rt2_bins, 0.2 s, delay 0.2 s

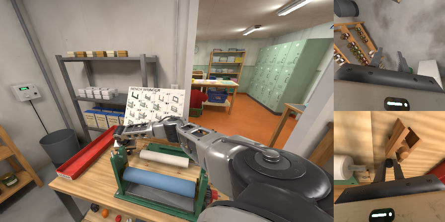R 611 -319 17, 26 -23 -94, 67 74 0, 21. L 340 340 330, 48 0 -88, -83 32 -45, 38. Base. Head -50 25. Camera 99 -71 537, 58 -70 -42, -77 -64 0

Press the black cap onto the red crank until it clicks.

0 126 129 150 128 128 128 255 128 128 128 128 128 128 166 128 128 128 128 128
